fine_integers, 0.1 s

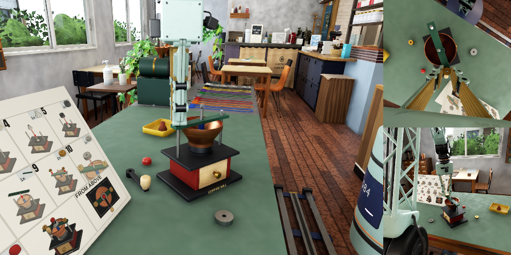R 640 94 202, 0 0 -100, -36 93 0, 25. Camera 503 674 380, 17 -93 -34, -98 -19 2
63990,9408,20234,5818,-30844,-1,2478

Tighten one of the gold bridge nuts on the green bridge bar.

63991,9406,20341,5718,-30862,-1,7
